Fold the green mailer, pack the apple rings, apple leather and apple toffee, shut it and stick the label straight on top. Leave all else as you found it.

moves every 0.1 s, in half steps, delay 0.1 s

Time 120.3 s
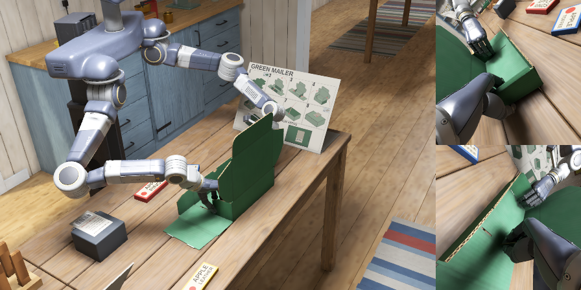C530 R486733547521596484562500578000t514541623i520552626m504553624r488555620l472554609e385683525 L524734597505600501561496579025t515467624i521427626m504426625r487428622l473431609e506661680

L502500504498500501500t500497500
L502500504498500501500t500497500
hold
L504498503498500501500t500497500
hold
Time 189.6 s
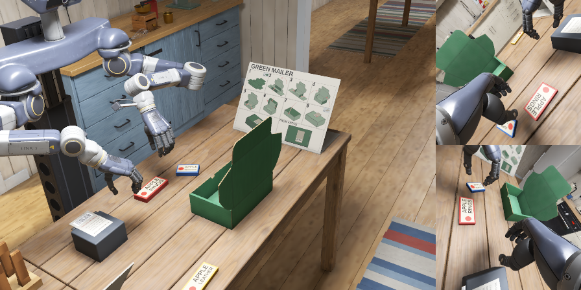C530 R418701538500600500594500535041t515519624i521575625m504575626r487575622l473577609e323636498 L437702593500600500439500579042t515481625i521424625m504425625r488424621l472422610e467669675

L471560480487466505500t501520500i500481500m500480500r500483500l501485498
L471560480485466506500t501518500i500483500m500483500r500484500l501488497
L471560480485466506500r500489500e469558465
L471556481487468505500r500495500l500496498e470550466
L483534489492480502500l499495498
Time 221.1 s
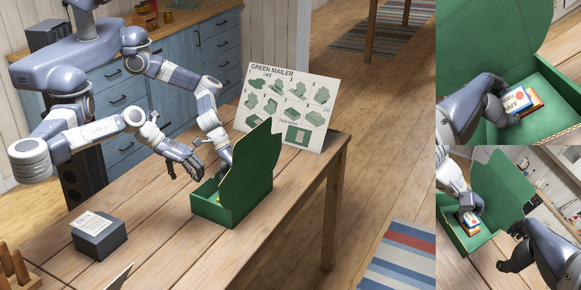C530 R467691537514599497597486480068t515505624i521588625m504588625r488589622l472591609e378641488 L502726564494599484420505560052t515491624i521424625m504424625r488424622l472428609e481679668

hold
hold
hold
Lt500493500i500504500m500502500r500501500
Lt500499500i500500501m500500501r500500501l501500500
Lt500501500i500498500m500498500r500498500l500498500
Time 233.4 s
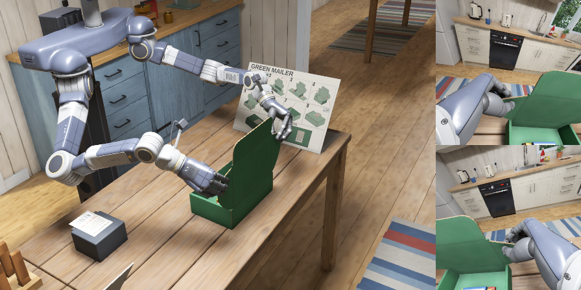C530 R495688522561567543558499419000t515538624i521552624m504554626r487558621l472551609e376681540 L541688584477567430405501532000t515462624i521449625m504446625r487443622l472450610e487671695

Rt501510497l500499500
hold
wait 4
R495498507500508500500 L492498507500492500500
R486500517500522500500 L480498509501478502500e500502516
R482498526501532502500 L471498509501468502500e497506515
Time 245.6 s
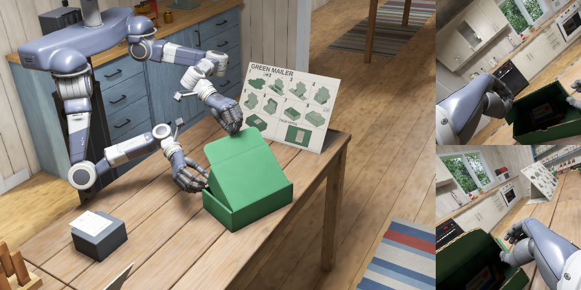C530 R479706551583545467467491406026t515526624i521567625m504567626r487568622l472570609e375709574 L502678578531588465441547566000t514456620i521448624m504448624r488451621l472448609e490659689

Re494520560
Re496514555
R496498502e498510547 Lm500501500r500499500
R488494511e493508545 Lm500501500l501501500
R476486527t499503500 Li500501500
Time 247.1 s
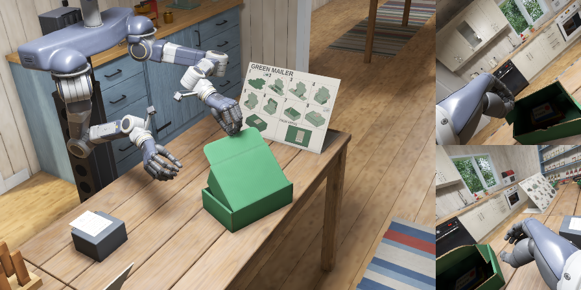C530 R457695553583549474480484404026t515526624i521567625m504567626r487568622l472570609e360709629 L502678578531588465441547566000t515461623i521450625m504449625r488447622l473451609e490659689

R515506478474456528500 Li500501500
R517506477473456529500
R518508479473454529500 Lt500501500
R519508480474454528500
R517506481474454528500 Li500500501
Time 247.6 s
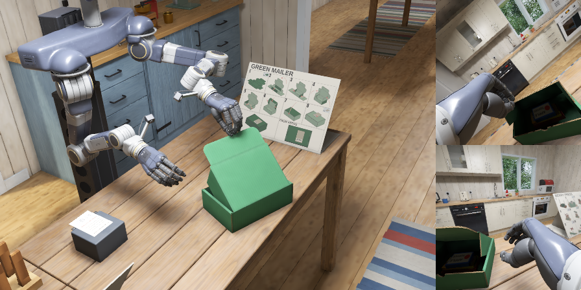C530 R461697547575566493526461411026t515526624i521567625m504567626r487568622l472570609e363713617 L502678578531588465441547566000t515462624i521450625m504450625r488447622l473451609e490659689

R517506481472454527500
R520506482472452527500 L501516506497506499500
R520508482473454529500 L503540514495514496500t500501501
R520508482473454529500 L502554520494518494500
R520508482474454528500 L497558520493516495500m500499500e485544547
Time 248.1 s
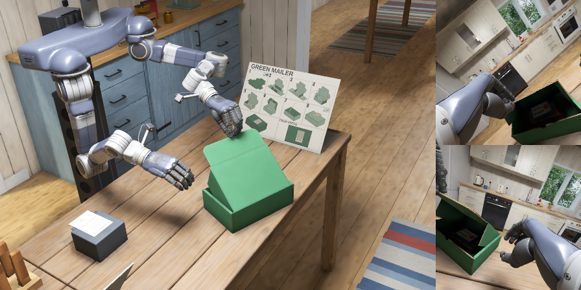C530 R466700542553585503573457448026t515526624i521567625m504567626r487568622l472570609e378715595 L502683580531587461447550569000t515464624i521450626m504451625r488447622l473451609e489665696

R523508480476456527500 L485554515493510495500e481548536
R527512478477460524500 L475552512493504495500e474554523
R533516473479468521500 L469552510494502497500
R543522467485476515500e529474441 L467550507494502497500m500501500
R558528461490484510500 L471550505494500497500
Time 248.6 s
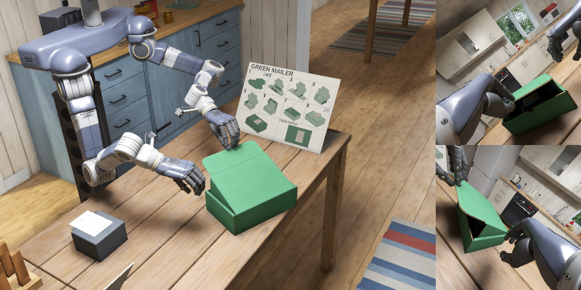C530 R472704536532595500594468484026t515526624i521567625m504567626r487568622l472570609e387710579 L499696583531583454453555569001t514465625i521450626m504449626r488447622l473451609e484676702

R568534453493492504500 L472552504495500496500
R575536449 L473552501495500496500
R577538448 L475552500494500497500e458548507
R554526466 L480536502
R523510487 L492514502499500498500t500498500i500498500m500499500r499499500
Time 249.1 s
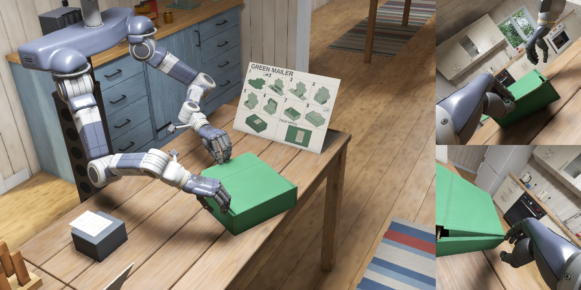C530 R492714521527596499596473494026t515526624i521567625m504567626r487568622l472570609e398701565 L491711583534579449455561565000t515464625i521450626m504449626r488447622l473451609e472692705

L496502502499500498500i500495500m500495499r499497500l500493500
Lt500498500i500494500m501494499
R497498504500500500500 Li500496500m501495499r500498500l500494500
Lm500499500l500497500
L501498502
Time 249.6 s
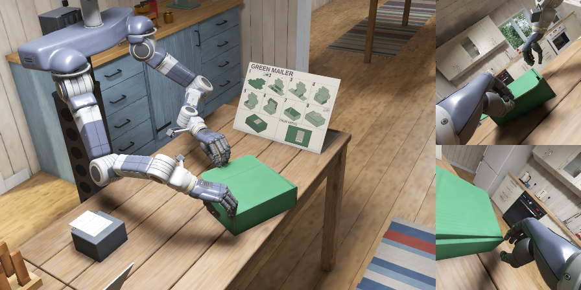C530 R494715520528596498596472494026t515526624i521567625m504567626r487568622l472570609e399700565 L490712583535579449456562565003t515462625i521445625m504443625r487444622l473444609e471693705

hold
Lm500501500
L501498502
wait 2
L499500503
R500498500e492496486
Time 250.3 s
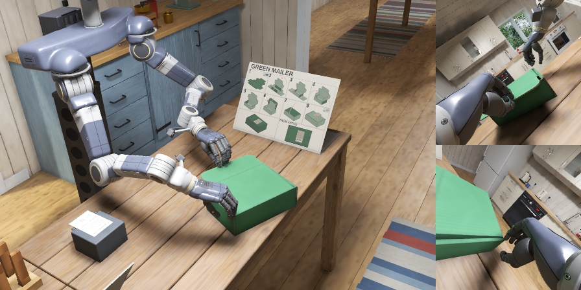C530 R494715520528596498596472494026t515526624i521567625m504567626r487568622l472570609e399700565 L491712583535579449456562565003t515462625i521444625m504444625r487444622l473443609e471693705

Re478490473
Re472486465
Re468484463 Lm500501501
Re470482462
R499498503e472478461
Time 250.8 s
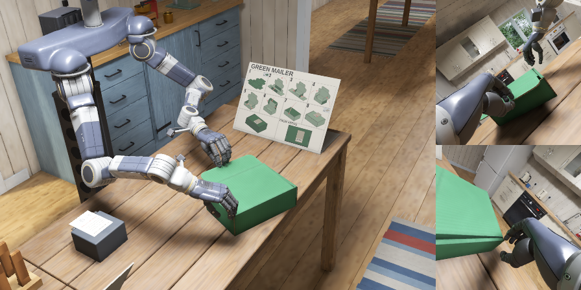C530 R494715520527596498596472494026t515526624i521567625m504567626r487568622l472570609e391697557 L491712583535579449456562565003t515462625i521444625m504444626r487444622l473443609e471693705

Re472474461
Re472470463
Re474466462
Re476462461 Lm500500499
Re479458461
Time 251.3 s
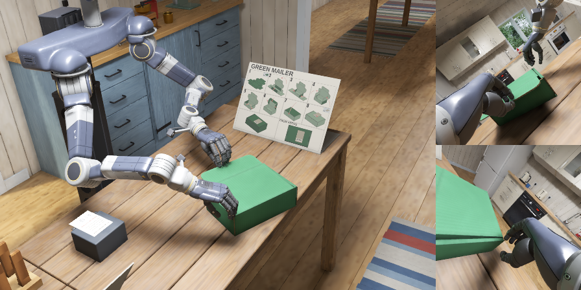C530 R494715520527596498596472494026t515526624i521567625m504567626r487568622l472570609e383689546 L491712583535579449456562565003t515462625i521444625m504445626r487444622l473443609e471693705

Re481454462
Re484450463
Re488448466
Re492444468
Re495442471
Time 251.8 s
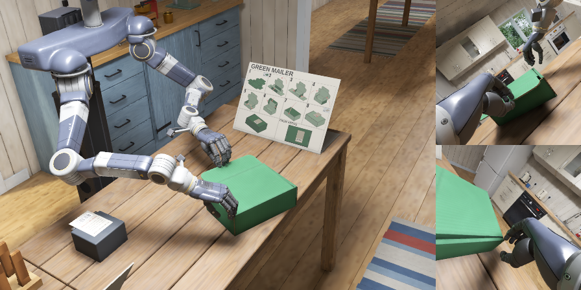C530 R494715520527596498596472494026t515526624i521567625m504567626r487568622l472570609e378675536 L491712583535579449456562565003t515462625i521444625m504445625r487444622l473443609e471693705

Re497444474 Lt501499499
hold
hold
hold
R499498503 L499500503494502497500t500502500i500498500m500497500r500498500l500497500
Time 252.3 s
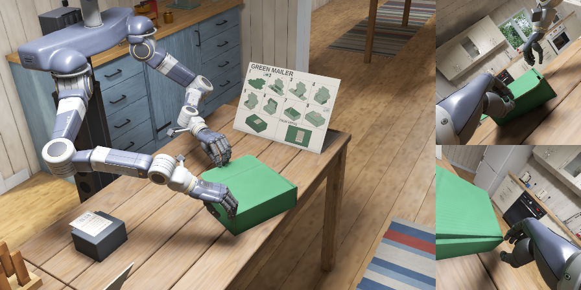C530 R494715520528596498596472494026t515526624i521567625m504567626r487568622l472570609e378668533 L491712583535579449456562565002t515462624i521444625m504445625r487444622l473443609e471693705

L497504504486504492500t500507500i500494500m500492500r500493500l500493500
L497506504483504489500t500508500i500494500m500491500r500494500
L499504503482502487500t500505500m500496500
L500502500479502487500
L501500497478502485500e408554491
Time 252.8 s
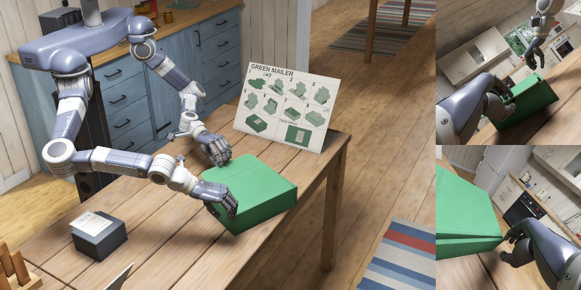C530 R494715520528596498596472494026t515526624i521567625m504567626r487568622l472570609e378668533 L491713583540568438463574557017t515469624i521438625m504437625r487438622l473436609e456704708

L504504498478500485500m500501500e422540486
L504506498482500487500
L503506496484500488500e493504492
L501502497485500490500
hold
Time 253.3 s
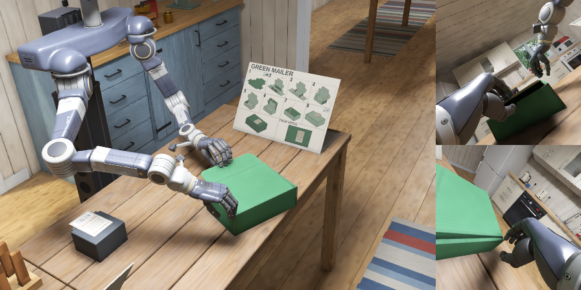C530 R494715520528596498596472494026t515526624i521567625m504567626r487568622l472570609e378668533 L492714581547551428472586543017t515469624i521438625m504437625r487437622l473436609e447709707

hold
hold
hold
hold
L498498501
hold
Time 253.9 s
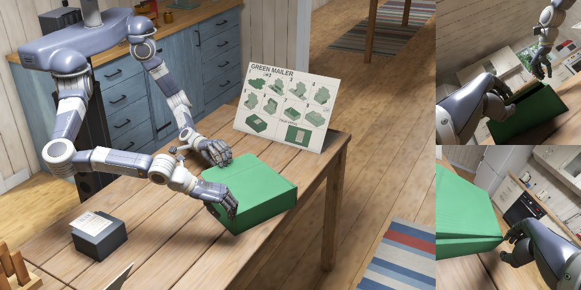C530 R494715520528596498596472494026t515526624i521567625m504567626r487568622l472570609e378668533 L492714581547549427474587541017t515469624i521438625m504438625r487437622l473436609e448709707

hold
R499494503 L499496503t500499500i500503500m500502500r500503500l500503500e496502497
R499492503 L498494501t500497500i500505500m500504500r500505500l500505500e495502496
R497490504 L500492500i500505500m500504501r500506500l500505500e500500496
R497490504 L500492500t500497500i500506499m500505500r500506500l500506500e503498496
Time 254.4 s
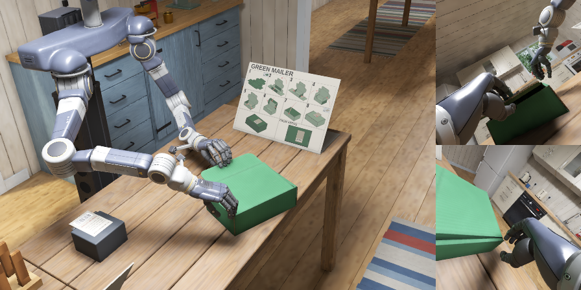C530 R494714520528596498596472494026t515526624i521567625m504567626r487568622l472570609e378667533 L492713581547549427474587541011t515467624i521441626m504441625r487442622l473440609e447709706

R498492501 L500492500t500497501i500506500m500505500r500506500l500506500e503500496
R498492501 L502492499t500497501i500505500m500506500r500505500l500505500e503500496
R499492503 L502492499t500496500i500505500m500505500e503500496
R499490503 L496492497499498498500t499496500i500500499m500504500e499500494
R499492503 L480484493497492499500t500490497i500505498m500501499r500504500l500504500e474512482
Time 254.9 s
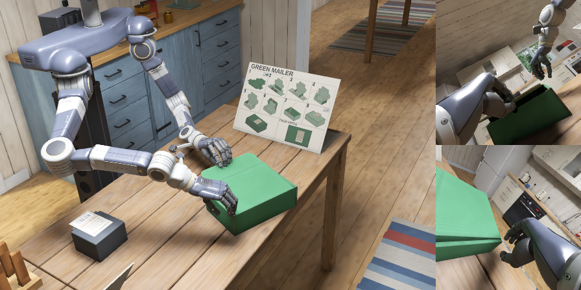C530 R494712520528596498596472494026t515526624i521567625m504567626r487568622l472570609e378666532 L492711580548549427474587541002t515465625i521448626m504448626r487449622l472447609e446709705

R497492499500498500500 L461476487498486501500t502482493i499509496m500503497
R494494485500492500500 L450476484500484500500t503476490i499512495m501506496r501505498
R491496471500484500500 L448476485500484500500t503478490r502506497
R489498472500480500500 L449478482500484500500t503477490i499512495l500501500
R490498478500480500500 L449480482500482500500t503478491
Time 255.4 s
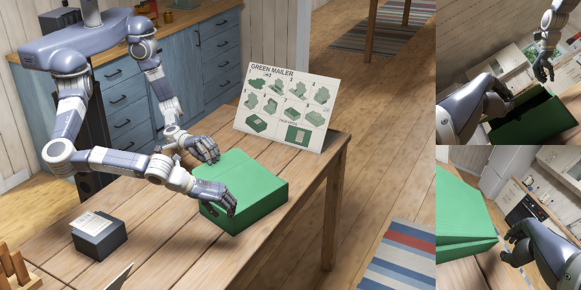C530 R492711515527596501596473503026t515526624i521567625m504567626r487568622l472570609e379668533 L481705575558548434468588537000t515462624i522449625m505448625r488450622l472450610e439712697

R488498486500480500500e511502503 L447482483500482500500r501505498
R485498494499478498500 L447484483500482500500
R485500497499478498500 L447486483498480501500
R486504499500480500500 L446490482498480501500
R487506501500480500500 L446492482500480500500
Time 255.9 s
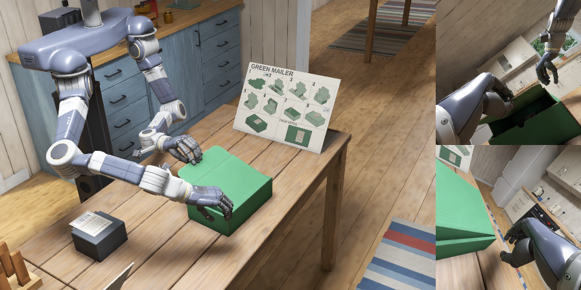C530 R489712513527596507593472522026t515526624i521567625m504567626r487568622l472570609e382670534 L467702571569548446462587530000t515462624i522449625m505449625r488450622l472451610e443710683

R487508501500480500500 L446494482500480500500
R488508502500480500500 L445498483498482501500
R488508502498482501500 L447498483498482501500
R492504502498488501500 L467496491
L487496498500496500500t504477490m500504498r501505497
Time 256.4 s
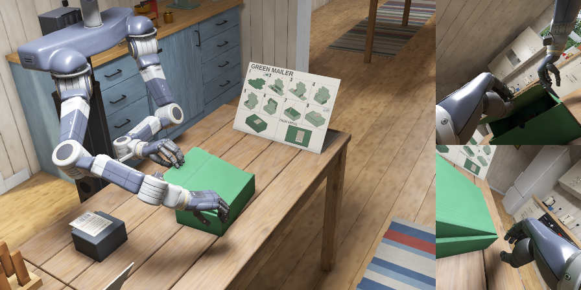C530 R486714513526596511588472538026t515526624i521567625m504567626r487568622l472570609e386670535 L455701566576548457458588524000t515462624i522449625m505449625r488450622l472451610e440704666

hold
hold
R499498507t500496500i500505500m500505499r500504500l500504500 L496500502499498503500t502483494i498509497m500503499r500504498l501500500
R500498509499500503500t500488500i500513500m500513499r500511500l501511500 L494504501501496506500t501494498i499503499m500501499r500501500l501500500
R501500511499498503500t500480500i500520500m500517500r500519500l500520500 L493506499504496507500t500501500i500499500m500499500r500499500l500499500
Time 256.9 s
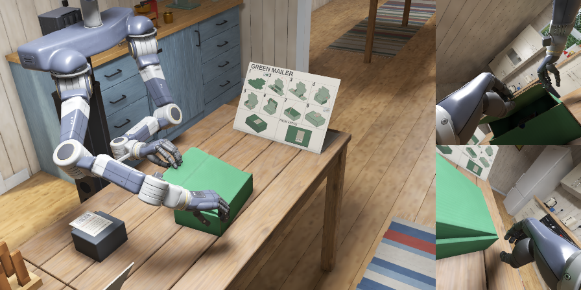C530 R486714513525596511588472538031t515524624i521570625m504570625r487570622l472572609e386670535 L455701566577549459457587524000t516462624i522449626m504448625r487449622l472451610e439704665

R502498512499498503500t500475500i500524500m500520501r500525499l500523497 L492506498504498507500t500502500i501498500m500498500r500498500l499498500
R502498512t501477500i499520501m500524501r501521500l500520493 L491506496502498508500t500503500i501497500m500497500r500497500l499496500
R502498512498498501500t500484499m500519500r501514499l501509496 L491506496502498508500t500504500i500496500m500496500r500496500l500495500
R502498512496498502500t500492499i500507499r500509500l499507497 L491508496504500507500t500511500i501485500m500487500r501486500l500482500
R502498512 L491508496504500507500t500508500i499483499r501489500
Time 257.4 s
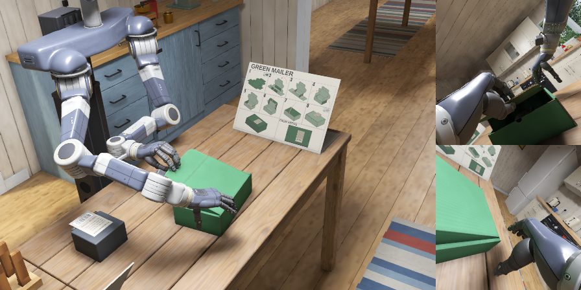C530 R487715516523597510588475540096t515491624i521600626m504603626r488602622l473600605e387669535 L452704565573557462450582526013t515469624i523441626m504441625r488442622l472442610e437703662

R502496512499498503500 L491510496504500507500i498488499r500492499l500492500
R502498512l500502499e507490496 L491510496504500507500i498498500m500497500r499495499l500495499
R502498512499498503500 L491512496503500510500
R501496511 L491514496503500510500r500498500
R502498512498498501500 L490514494505500509500
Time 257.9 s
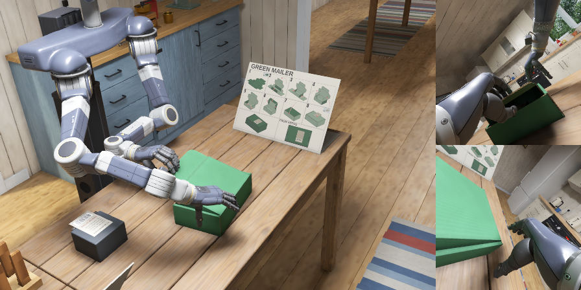C530 R488715519520597510588477541096t515490624i521603625m504604626r487605622l472602603e387668534 L450708563569564465443577529028t515474624i521431626m504432625r487432621l472429609e436702659

R502498512497498504500 L490514494505500509500i500501500
R502498512 L492516498504500507500
R502498512498498501500 L493516499504500507500
R502498512498498501500 L493516499504500507500i500501500m499501500
R502498512499498503500 L496514500501500506500
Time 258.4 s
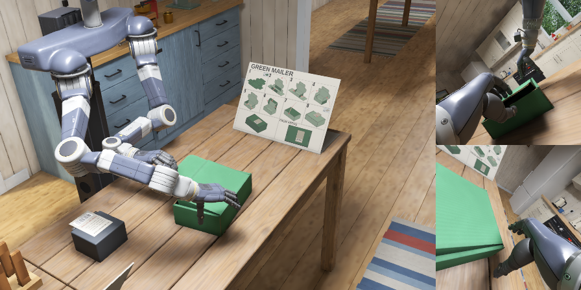C530 R489715521518598509588480543096t515490624i521603625m504604626r487605622l472603603e388667534 L447712562564570468438572532028t515474624i521431626m504432625r488431621l472429609e434701658

R501498511 L496514502500500504500
R501498511499498503500 L497514504502500504500i500502499
R502498512 L497514504503500505500
R502498512498498501500 L497514504m501501500
R500498509498500501500 L497508504501500502500
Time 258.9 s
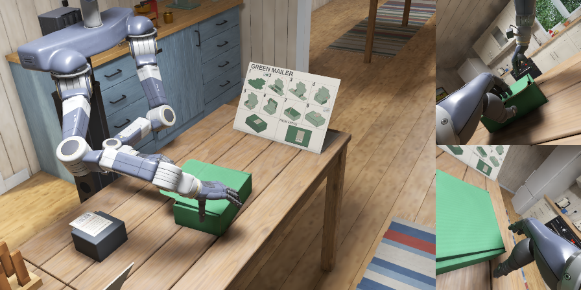C530 R490715524516598508588482545096t515490624i521603625m504604626r487605622l472603603e389667534 L447716562561573469435569533027t515474624i521433625m503432625r488431621l472429609e433702658

L499502503i499500500
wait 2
Li500500501
R499502503
R498516508500498500500 Li501500500
R498532513 L498500501
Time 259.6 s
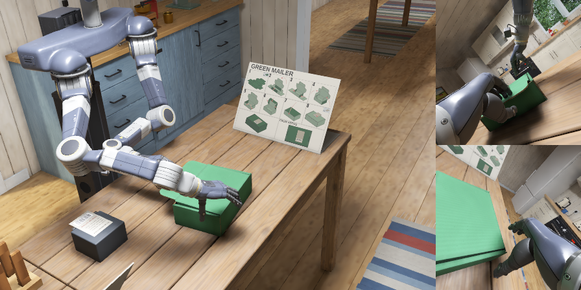C530 R490715524516598508588482545096t515490624i521603625m504604626r487605622l472603603e389668534 L447717562561573469435568533027t515474624i520432626m504432625r488431621l472429609e433702658

R497536515 L497510499501500502500
R495530516 L497520499502498504500
R493522516 L499524498
R492516514 L502524499
R493508508 L508530498498500496500
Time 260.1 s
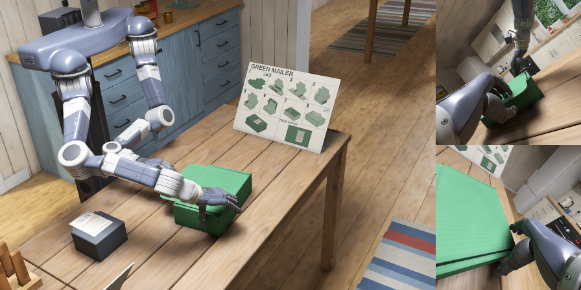C530 R489724528516598508587482545096t515490624i521604625m504604626r487605622l472603603e387672536 L447721562561574470434567533027t515474624i521433625m504432625r488431621l472429609e432702657

L515536494496502493500
L523534492497502495500
L528526489499500498500
Ri503497501 L521516493
Li500497501m500498501
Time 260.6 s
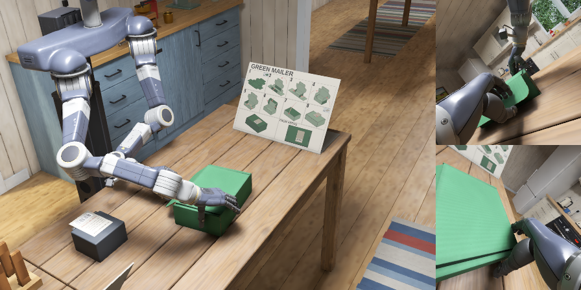C530 R488724528516598508588482544096t515490624i519606624m504604626r487605622l472603603e387673536 L451727559564570468437571531024t515474624i521435624m504435624r488431621l472429609e432701656

Ri503496502 Lm500497501
Li500495502
Ri503495502 L509506500t500496500i500500501m500502501r500504500l500504500
Ri504495502 L512502498504500507500t500495500i500502501m500503501r500505500l500505500
Ri504495502 L516496496507500512500t500495500i500503501m500504501r500505500l500505500
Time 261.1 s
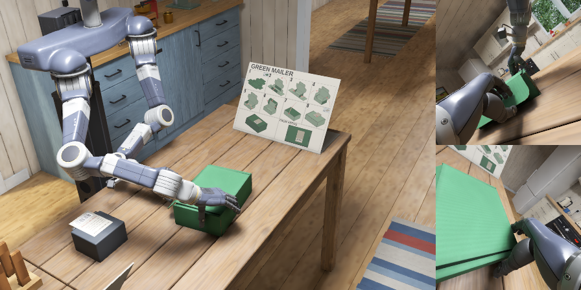C530 R488724528516598508588482544096t515490624i520605625m504604626r487605622l472603603e387673536 L451726559563571468436570532019t515471624i521438625m504436625r488435622l472432609e432701656

L515496494507500512500t500496500i500502501m500504501r500505500l500505500
Ri504495502 L515498494505500509500t499496500i500502501m500504501r500505500l500505500
L513498495503500505500t499496500i501501501m500503501r500505500l500505500
L514500497t500496500i501500501m500502501r500505500l500505500
Ri503495502 L514500497t500499500i501496502m500498501
